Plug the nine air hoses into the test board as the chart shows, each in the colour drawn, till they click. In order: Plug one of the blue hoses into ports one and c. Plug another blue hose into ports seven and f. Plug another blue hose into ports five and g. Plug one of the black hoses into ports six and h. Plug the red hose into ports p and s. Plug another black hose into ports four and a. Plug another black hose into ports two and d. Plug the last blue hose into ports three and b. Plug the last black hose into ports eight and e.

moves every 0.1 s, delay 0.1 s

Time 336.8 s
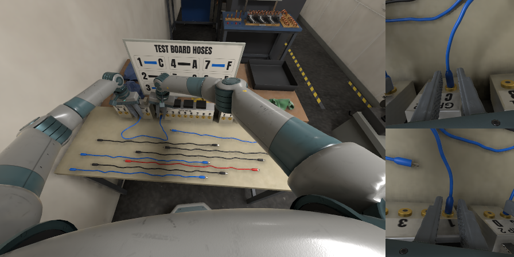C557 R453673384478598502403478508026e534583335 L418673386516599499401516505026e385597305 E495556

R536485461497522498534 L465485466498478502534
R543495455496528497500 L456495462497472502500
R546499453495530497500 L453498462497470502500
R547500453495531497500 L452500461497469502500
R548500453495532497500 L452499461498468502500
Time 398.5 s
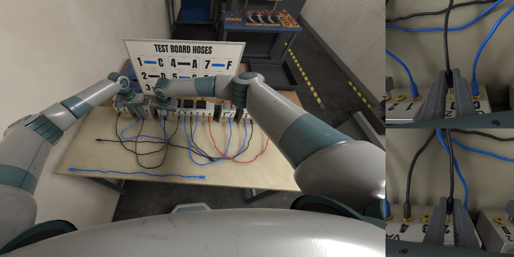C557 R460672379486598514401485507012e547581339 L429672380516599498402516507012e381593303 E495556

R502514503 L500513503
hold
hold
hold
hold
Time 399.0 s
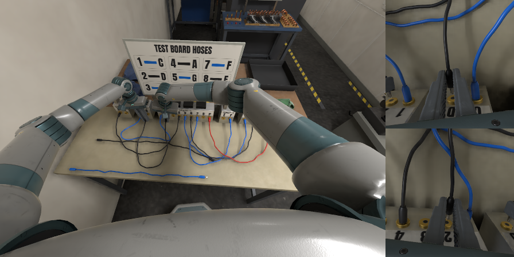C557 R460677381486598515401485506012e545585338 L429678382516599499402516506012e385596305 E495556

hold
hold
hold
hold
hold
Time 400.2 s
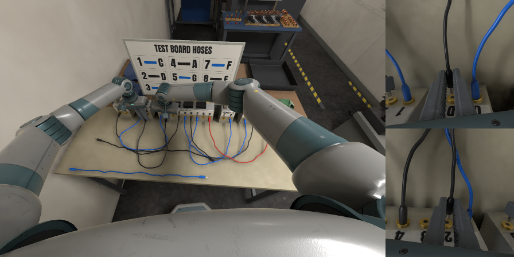C557 R460678381486598515401485506012e545585338 L429678382516599498402516506012e385596306 E495556

R502499511 L502498511
R502499511 L503498512501500501500
R502499512 L502499512
R502500512 L502499512
R502500511 L502499510
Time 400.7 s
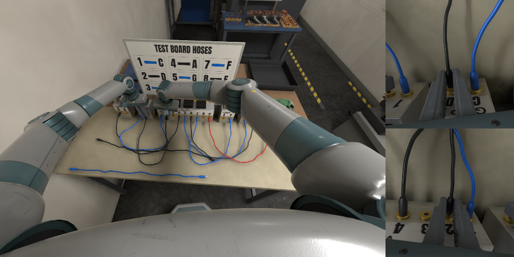C556 R461677386486598514401485506012e542585338 L429678387516599498401516506012e390595310 E495556

hold
hold
hold
R501500502 L502499502
R501500499501501500514 L501499499501500500514
L501499498
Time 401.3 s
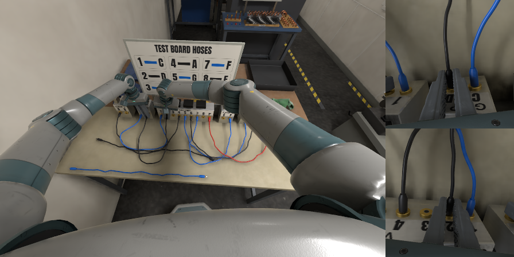C556 R461678387486598514401485506012e541586338 L429678389515599498401515507012e392595312 E495556

R501500498
hold
R501496496 L501496496
R502491494 L500492495
R504486492 L498486494
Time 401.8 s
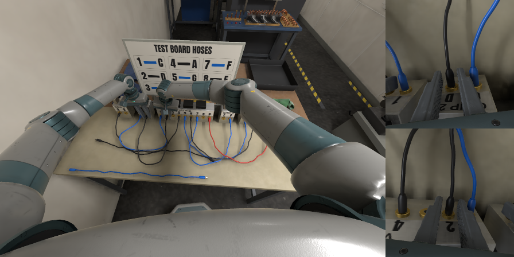C557 R461678386486598515401485507026e542585337 L429678387515599498401515507026e390595309 E495556

R507476484500502501500 L493476488500498500500
R511470475499505501500 L486470480500495500500
R519475461498513500500 L471475468499486501500e460490474
R527486451496521500534 L458486457498478502534e453493463
R533496444495527500500 L447495449497472502500e449495453
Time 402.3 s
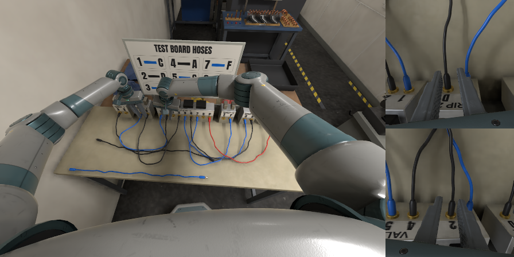C557 R464669378486598515402484513026e551580340 L424669381515599500401515500026e380592303 E495556

R536500441495530500500 L442499446497470502500e450496447
R537500440494532500500 L440499446497468502500e453493445
R538500440494532500500 L440499446497468502500e457490445
R538500440494532500500 L441499446497468503500e462488446
R538501439494532500500 L441499446497468503500e465484446
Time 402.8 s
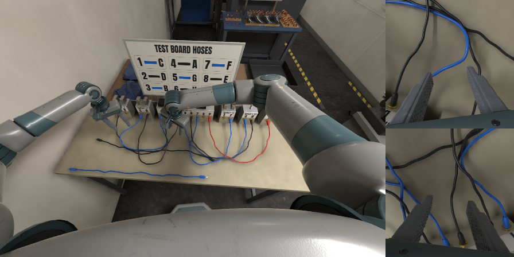C557 R479668354492599514417486555060e567584340 L400668359511599503411511456060e357589280 E495556

R537500439494532500500 L441499446497468503500e468480446
R537501439494532499500 L440499445497468502500
R537501439494532499500 L440499445497469502500
R537502439494532499500 L440500445497469503500
R537505439494532500500 L441504445497469503500
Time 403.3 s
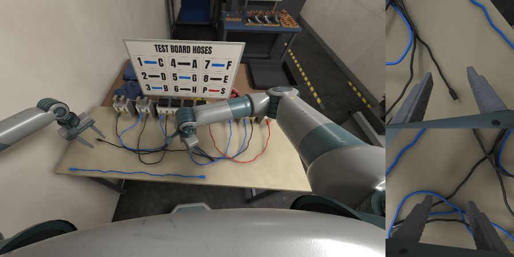C557 R494668328497600508453491588060e580593335 L373668336506600503442506419060e343580255 E495556

R536508441495531500500 L443507447498469503500
R533512446495528500500 L448511451498472502500
R528513453496524499500 L455512458498475502500
R520511466497518499500 L467510469498482502500
R513508477498512499500 L478507479499488502500
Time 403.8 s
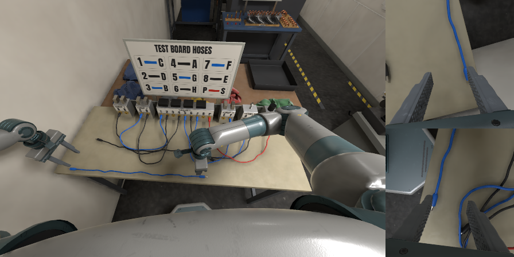C556 R509672304499600502495498600060e591606325 L348672314501600501483501402060e336568237 E495556

R508504489 L489503489
R504502494499503500500 L496501495
hold
L501499499500500500500
hold
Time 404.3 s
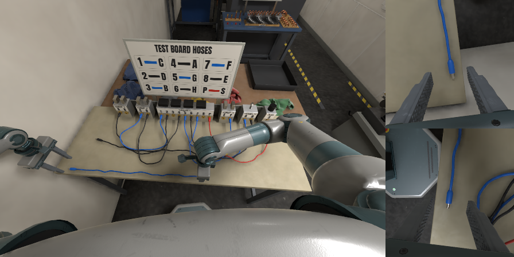C556 R512674298500600500507500600060e594610321 L342674309500600500493500400060e336565234 E495556

hold
L501498499
R502501499500499500463 L501500499500500500463
R503505500 L501504498500499500500
R504513500500500500500 L501512497
R504522499 L501521497500499500500
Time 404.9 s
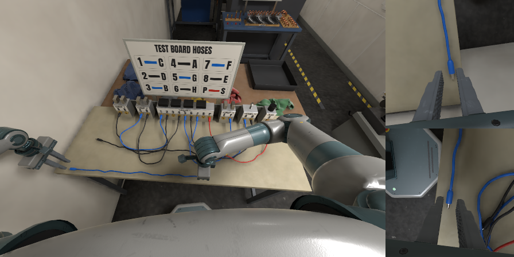C556 R513675299500600500506500600023e594610321 L342675309500600500494500400023e336566234 E495556

R503529499 L502528497500499500500
R502532499 L502532498
R501529500 L501528499
R501522499 L501521500
R501513500 L500512499
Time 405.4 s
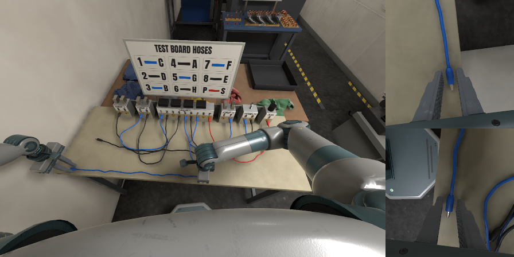C556 R513687299500600500507500600023e596614317 L343687308501600500495500400023e337572237 E495556

hold
R501501499
hold
R501499499500500500477 L501499499500500500477
hold
hold
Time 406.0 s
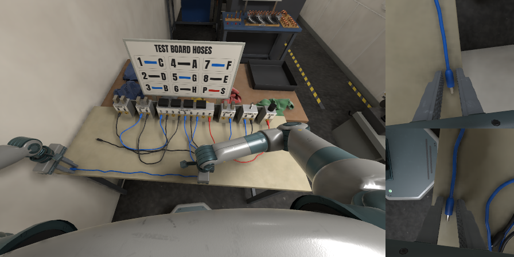C556 R513690299500600500507500600019e596616315 L343690308500600500495500400013e338574238 E495556

hold
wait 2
R500494499 L501493500
R501487500 L501485501
R501475507 L501474508
R502467518 L503466518
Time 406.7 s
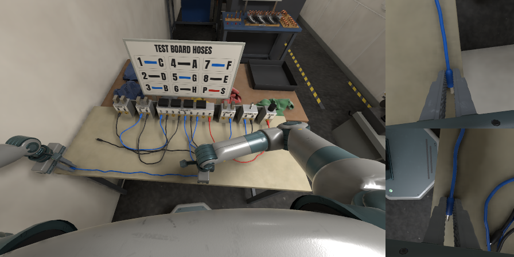C556 R513687299500600500507500600012e596615316 L342687308500600500495500400012e338574237 E495556

R500464535500497500500 L507464536500503500500e503502520
R498467551500493500500 L511466551500506501500e507511533
R493468561500488500500 L518468561500512501500e511517543
R488468564500484500500 L522468562500517501500
R483467563500480500500 L526466561500521500500
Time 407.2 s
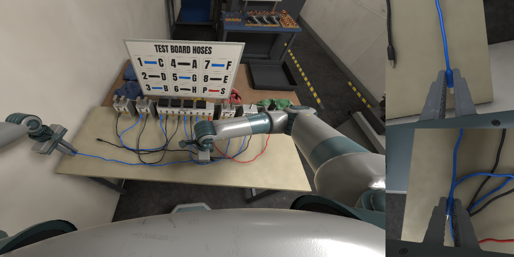C556 R512673318500600500497500600012e596603324 L347673327500600500486500401012e339575246 E495556

R480466562501478500500 L528466560500523500500
R479467562501476501500 L530467560500524500500
R479470563501476501500 L531470561500525501500
R479477565501475501500 L532476563501525501500
R478483564501474500500 L534483562501526501500e534503562
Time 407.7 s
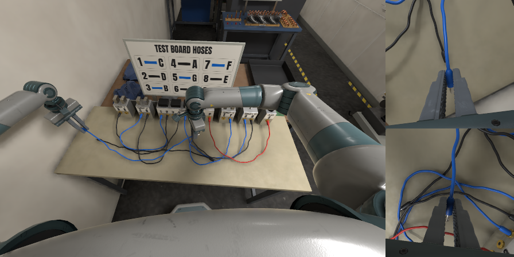C556 R503660345500600499463501593012e588587335 L359660354500600499452500412012e347580268 E495556

R475490556501472500500 L534490553501528500500
R472494543501470500500 L534494540501530500500
R470498526501470501500 L533497522501530500500
R469498512501469501500 L533497508501530501500
R468499503501469501500 L532498499500531501500
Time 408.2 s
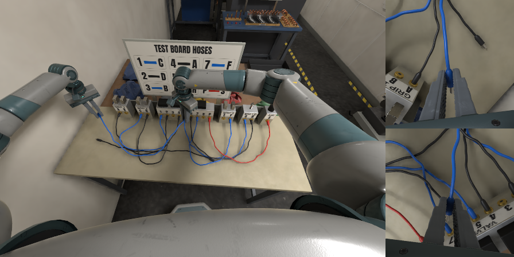C557 R490656365500600499428501569012e573578340 L373657373500600500419500441012e359581288 E495556

R468499501501469500500 L533499497500531500500
R469503504501470500500 L533503500500531499500
R470509510501470500500 L533509506500530499500
R472524519501472500500 L531523514500528500500
R476537526500475500500 L529536522500525500500
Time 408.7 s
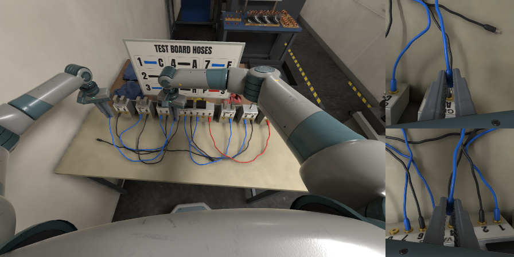C557 R476658369500600500404500529012e558577342 L387659374500600500401500484012e363583291 E495556

R483544528501481501500 L522544525500519500500e537517529
R491543525501488501500 L515543522500512501500
R497534517 L508533516
R501523509 L504522508
R502511503 L501510503
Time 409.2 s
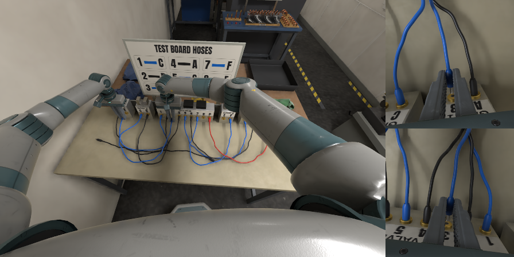C557 R470676378500600499400500507012e542584337 L394676383500600499400500507012e376589301 E495556

R502504500501500500500 L500503500501500500500
R501501499
hold
hold
R501499500 L502498501
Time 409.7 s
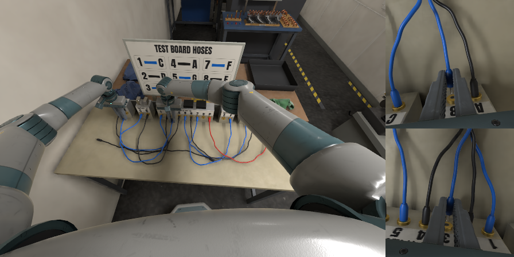C557 R470678380500600500400500507012e540586336 L394678384500600500400500507012e378591302 E495556

R501498502 L503498504
R501498506 L503498507
R502498509 L503498510
R503499512 L501498511
R502499512 L502498511
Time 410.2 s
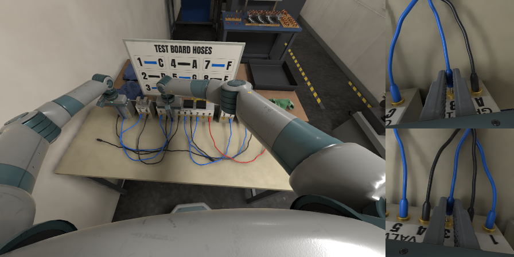C557 R470678382500600500400500507012e538586336 L394678387500600500400500507012e380591305 E495556

R502499512 L503499512
R502499511 L502499511
R502499510 L502499510
L502499508
hold
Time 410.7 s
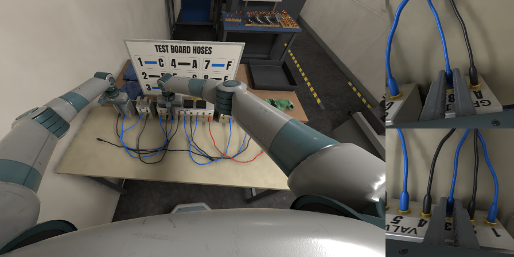C556 R470678386500600499400500507012e534586336 L394678391500600498400500507012e386590310 E495556

R501499505
hold
L502499505
R501499502 L502499502
R501499499502500500514 L502499499502500500514
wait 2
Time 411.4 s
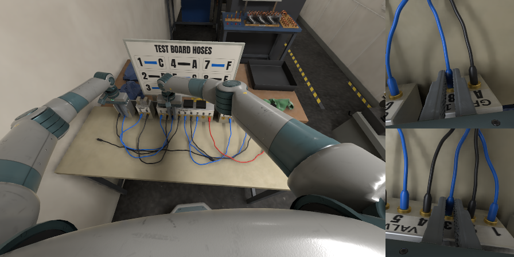C556 R470678387500600499400500507027e534585336 L394678391500600499400500507016e385590309 E495556

hold
R501496496 L500496495
R501492494 L501491494
R501486493 L500486493
R504476488500503500500 L499476489500498500500
